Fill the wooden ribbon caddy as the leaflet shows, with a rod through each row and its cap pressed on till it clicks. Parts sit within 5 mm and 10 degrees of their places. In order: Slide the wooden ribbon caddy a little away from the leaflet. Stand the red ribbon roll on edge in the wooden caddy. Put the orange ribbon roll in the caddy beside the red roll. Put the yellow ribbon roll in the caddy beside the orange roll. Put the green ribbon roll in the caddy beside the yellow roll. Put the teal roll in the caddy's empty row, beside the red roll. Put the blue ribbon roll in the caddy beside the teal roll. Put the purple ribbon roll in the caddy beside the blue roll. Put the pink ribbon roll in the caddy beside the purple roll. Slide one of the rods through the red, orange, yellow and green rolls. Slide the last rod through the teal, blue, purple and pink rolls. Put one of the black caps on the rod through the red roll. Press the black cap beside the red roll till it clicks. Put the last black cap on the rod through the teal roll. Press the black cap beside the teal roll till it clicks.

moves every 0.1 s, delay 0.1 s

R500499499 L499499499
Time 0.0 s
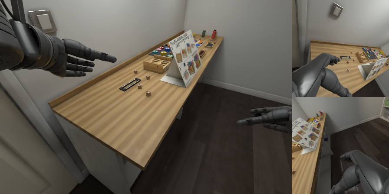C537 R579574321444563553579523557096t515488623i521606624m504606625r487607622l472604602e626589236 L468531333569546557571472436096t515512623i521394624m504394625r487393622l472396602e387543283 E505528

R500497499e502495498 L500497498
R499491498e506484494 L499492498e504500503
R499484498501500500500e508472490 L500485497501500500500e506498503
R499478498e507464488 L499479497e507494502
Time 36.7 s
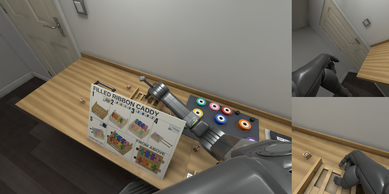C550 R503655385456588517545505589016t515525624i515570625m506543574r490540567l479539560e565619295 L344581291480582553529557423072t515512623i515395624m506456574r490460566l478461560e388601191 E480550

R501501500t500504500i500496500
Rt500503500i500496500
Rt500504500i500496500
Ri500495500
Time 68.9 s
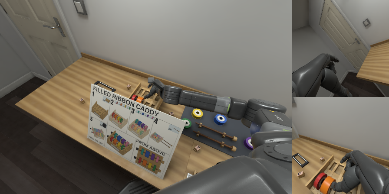C550 R507633376446581524519484597043t515507624i515587626m506544574r490541566l479539559e601587307 L344581291480582553529557423072t515512623i515395624m506456574r490460566l478461560e387601191 E480550

R555498515526484470500
R555504508525486469500
R553508500523488468500e524481483
R552510493522489467500
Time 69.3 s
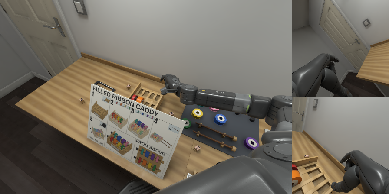C550 R528633382473586543487452587044t515507624i515587626m506544574r490540566l479539560e611579301 L344581291480582553528557423072t515512623i515395624m506456574r490460566l478461560e387601191 E480550

R551513485520488465500
R550515478519488464500
R548516470516486464500
R547517464514484464500
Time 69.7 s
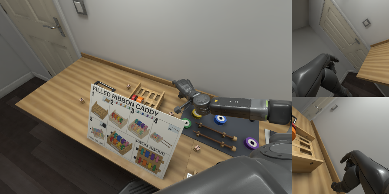C550 R550638375505576565446447566044t515507624i515587626m506544574r490540566l479539560e618572294 L344581291480582553528557423072t515512623i515395624m506456574r490460566l478461560e387601191 E480550

R546518459510482464500
R543517457507480465500
R538516458504476467500
R532516462501474469500
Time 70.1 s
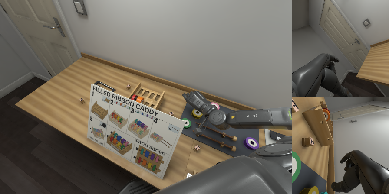C550 R567644360518562576413474542044t515506624i515587626m506544574r490540566l479539560e625561287 L344581291480582553528557423072t515512623i515395624m506456574r490460566l478461560e387601191 E480550

R522514473498475475500
R514511484496480482500
R506506494497488490500
hold
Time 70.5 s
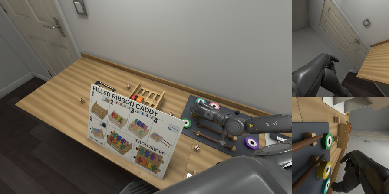C550 R574649352513560579402499517044t515506624i515587626m506544574r490540566l479539560e626554285 L344581291480582553528557423072t515512623i515395624m506456574r490460566l478461560e387601192 E480550

hold
R499500501500500500500
hold
hold
R500499501
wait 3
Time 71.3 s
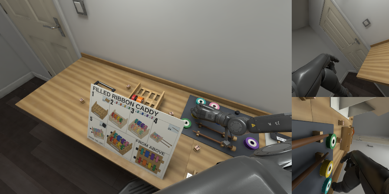C550 R574649352513560579401500516044t515506624i515587626m506544574r490540566l479539560e626554285 L344581291480582553528557423072t515512623i515395624m506456574r490460566l478461560e387601191 E480550

hold
R499508501
R499517501
R499524501
R500522501
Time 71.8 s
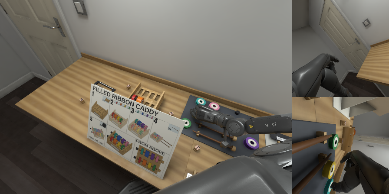C550 R574655352513560579401500516044t515506624i515587626m506544574r490540566l479539560e625558286 L344581291480582553528557423072t515512623i515395624m506456574r490460566l478461560e387601191 E480550

R500518501
R500513500t500503500i500498500
R499507500t500505500i500496500
R500504501t500505500
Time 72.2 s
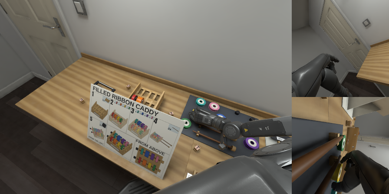C550 R573659352513560579401500516041t515509624i515585626m506544574r490540566l479539560e624563287 L344581291480582553528557423072t515512623i515395624m506456574r490460566l478461560e387601191 E480550

Rt500504500i500496500
Rt500504500i500495500
R499500500
Rt500501500i500498500
Rt501507500i501493500m500500498r500500499l500500499
Rt501513499i501488499m500500497r500500497l501500497
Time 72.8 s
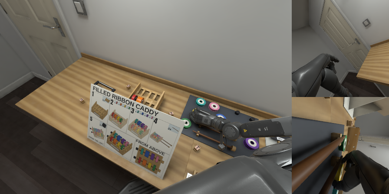C550 R573660352513560579401500516035t515512624i515581626m506544574r490540566l479539560e624563287 L344581291480582553528557423072t515512623i515395624m506456574r490460566l478461560e387601191 E480550

Rt501515498i501486498m500500497
R500500501t501517498i501484498m500500497r500500497l501501497
Rm500500497r500500497l501500497
R499492501500501501500i502484498m500500497
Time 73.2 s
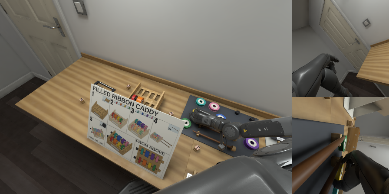C550 R573660352513560579401500516033t515514624i514579625m507544570r491540562l479539556e624564287 L344581291480582553528557423072t515512623i515395624m506456574r490460566l478461560e387601191 E480550

R498479502500504502500m500500497r499500497l500500498
R491470508501512508500
R481470517501522515500m500500497r500500497l500500498
R470474525499529522500
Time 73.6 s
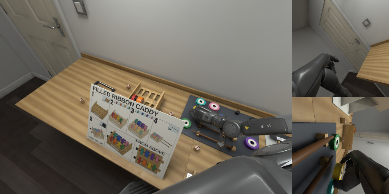C550 R571651355518561577405491530033t515514624i515579626m507544566r490540559l479539553e625560286 L344581292480582553528557423072t515512623i515395624m506456574r490460566l478461560e387601192 E480550

R462475532496531526500m500500497r500501498l500501498
R456474535493530528500e486525518
R452473535491528529500
R451473531488526530500t502516498m500501499r500501499l500501499
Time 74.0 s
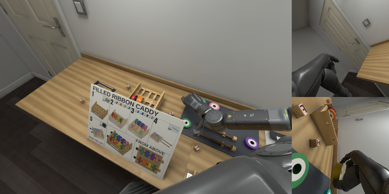C550 R553641368521576562436463567033t515514624i515579626m507544563r490541557l479540552e620570292 L344581291480582553528557423072t515512623i515395624m506456574r490460566l478461560e387601191 E480550

R451475526486524530500
R451476520484523530500
R451477514483523530500r499501499l500501500
R452481507481523529500
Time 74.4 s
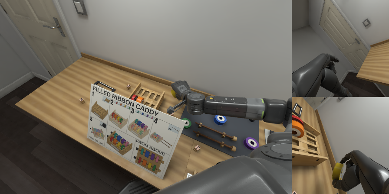C550 R537634374507590543470461587033t515514624i515579626m507545563r490542556l478541551e611579301 L344581291480582553528557423072t515512623i515395624m506456574r490460566l478461560e387601191 E480550

R453486500480523528500e468520524
R453493494480523527500e465521522
R453499489480524526500
R454508485480525525500
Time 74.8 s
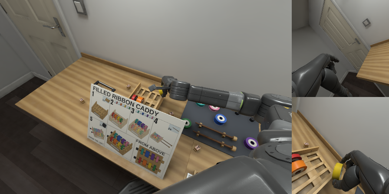C550 R518631371483596520509481598033t515514624i515579626m507545563r490542556l478542551e599587309 L344581291480582553529557423072t515512623i515395624m506456574r490460566l478461560e387601191 E480550

R456519482480527524500
R463527484482525520500
R472530489485522516500
R484523496490515511500
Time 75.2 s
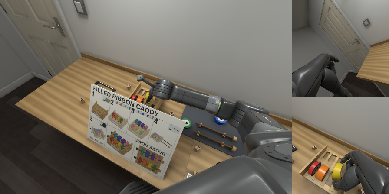C550 R503639365461592506541511590033t515514624i515579626m507545563r490542556l478542551e585599310 L344581291480582553529557423072t515512623i515395624m506456574r490460566l478461560e388601191 E480550

R494512499
R500503500
R501500500500500500500
hold
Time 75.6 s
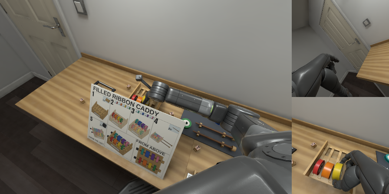C550 R501642364457590505547517587033t515514624i515579626m507545563r490542556l478542551e582601309 L344581291480582553529557423072t515512623i515395624m506456574r490460566l478461560e387601191 E480550

hold
R501499500
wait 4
R501503501500501501500
R500506501500502502500
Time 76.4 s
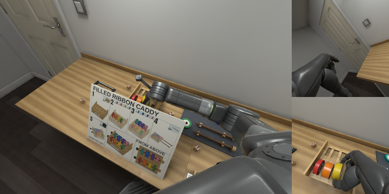C550 R501643365457590505547517587033t515514624i515579626m507545563r490542556l478542551e582601309 L344581291480582553529557423072t515512623i515395624m506456574r490460566l478461560e388601191 E480550

R500508501499502503500e501501498
R499508501499502503500e501501499
R498505501
R496503502
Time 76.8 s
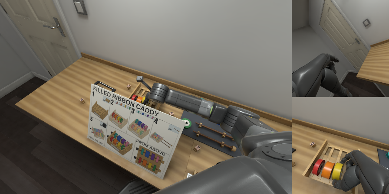C550 R500646365454589506548520585033t515514624i515579626m507545563r490542556l478542551e582602308 L344581291480582553529557423072t515512623i515395624m506456574r490460566l478461560e387601191 E480550

R498502502500500501500
R501504501
R503505499501500500500
R504504498502500500500
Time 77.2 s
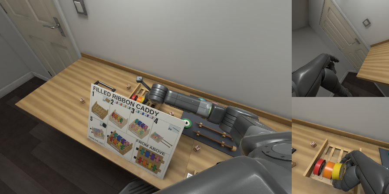C550 R499647365454588506548520585033t515514624i515579626m507545563r490542556l478542551e582603308 L344581291480582553529557423072t515512623i515395624m506456574r490460566l478461560e387601191 E480550

R505503497503499500500
R505502497
hold
R502500500501500500500
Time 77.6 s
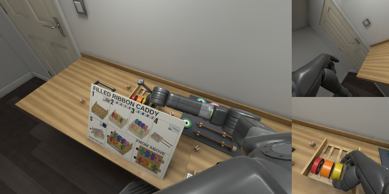C550 R501648364454588508547517586033t515514624i515579626m507545563r490542556l478542551e584603307 L344581291480582553529557423072t515512623i515395624m506456574r490460566l478461560e387601191 E480550

hold
R501500500
hold
hold
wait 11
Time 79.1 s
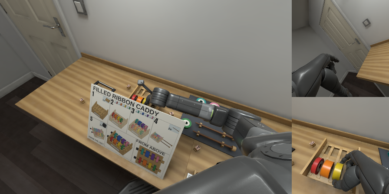C550 R501648364454588509548517586033t515514624i515579626m507545563r490542556l478542551e584603306 L344581291480582553529557423072t515512623i515395624m506456574r490460566l478461560e387601191 E480550

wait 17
Rt500516498r500501500
hold
hold
Re502492507
R500499499e504481515
Re505473521
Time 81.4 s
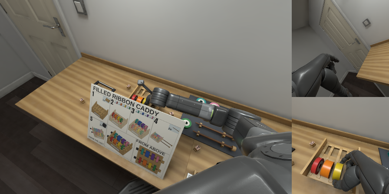C550 R501648364454588509548517586033t515514624i515579626m507545563r490543556l478542551e585600309 L344581291480582553529557423072t515512623i515395624m506456574r490460566l478461560e387601191 E480550

R501499500e504470521
Re503471520
Re501470520
Re499471519
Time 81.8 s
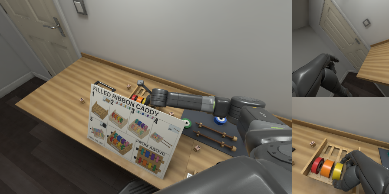C550 R501648364454588509548516586033t515514624i515579626m507545563r490543556l478542551e586589316 L344581291480582553529557423072t515512623i515395624m506456574r490460566l478461560e388601191 E480550

Re497471518
Re496471517
Re494470517
Re492470516
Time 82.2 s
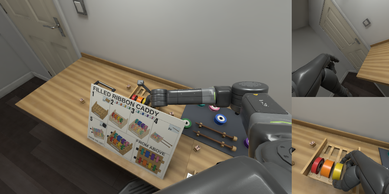C550 R501648364454588509548516586033t515514624i515579626m507545563r490543556l478542551e585578323 L344581291480582553529557423072t515512623i515395624m506456574r490460566l478461560e387601191 E480550

Re491472514
Re489471514
R501500500499500499500e487470514
Re488475511
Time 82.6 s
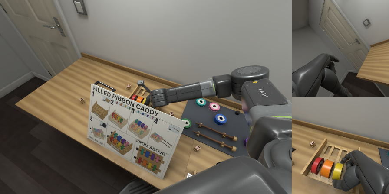C550 R501648364454588509548517586033t515514624i515579626m507545563r490543556l478542551e581568328 L344581291480582553529557423072t515512623i515395624m506456574r490460566l478461560e387601191 E480550

R501499500
hold
hold
hold
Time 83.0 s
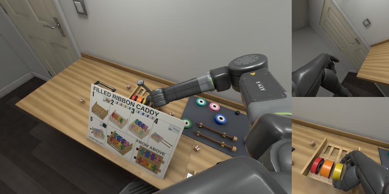C550 R501648364454589508548517586033t515514624i515579626m507545563r490543556l478542551e579565329 L344582291480582553529557423072t515512623i515395624m506456574r490460566l478461560e388601191 E480550

Rt501512499i501489499
Rt500503500i500497500
Rt500499500i500501500
Rt500499500i500501500
Rt500498500i500502500
Rt500498500i500502500
